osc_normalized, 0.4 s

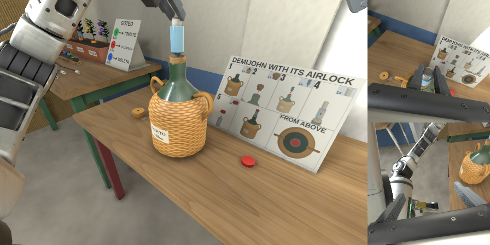R 219 8 443, -7 79 -61, 100 9 0, 110. L 542 314 416, 78 -2 -62, -3 -100 0, 23. Base. Camera 116 44 432, 71 41 -56, 50 -87 0

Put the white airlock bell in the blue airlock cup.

[0.000, 0.000, 0.000, 0.000, 0.000, 0.000, -1.00, 0.001, 0.001, -0.045, 0.000, 0.000, 0.000, 1.00, 0.000, 0.000, 0.000]
